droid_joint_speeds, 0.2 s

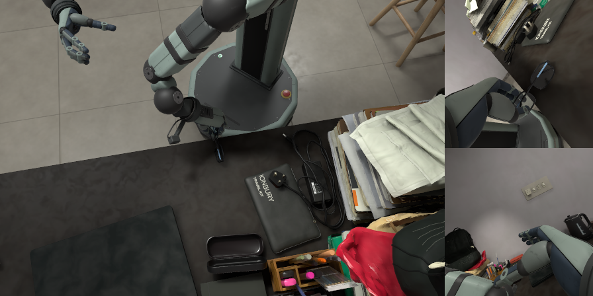R joints 118 45 29 101 -54 -13 -1, 527 -77 321, -19 98 -5, 93 20 30, 81, tips 13 -10 103, 18 89 104, 3 90 105, -11 90 102. L joints 106 -14 24 72 71 -53 102, 455 163 16, -2 3 -100, 62 -78 -3, 7, tips 13 -30 104, 18 -50 105, 3 -50 105, -10 -52 102. Torso joints 650. Camera 782 417 937, -30 -21 -93, -57 82 0

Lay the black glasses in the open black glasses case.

[0.00, 0.00, 0.00, 0.00, 0.00, 0.00, 0.00, 0.00, 0.000, 0.000, 0.000, 0.000, 0.000, 0.000, 0.000, 0.000, 0.000, 0.000, 0.000, 0.000, 0.02, -0.01, -0.05, -0.04, 0.01, -0.05, -0.06, 0.94, 0.000, 0.006, 0.002, 0.000, 0.000, 0.000, 0.000, 0.000, 0.000, 0.000, 0.000, 0.000, 0.000]
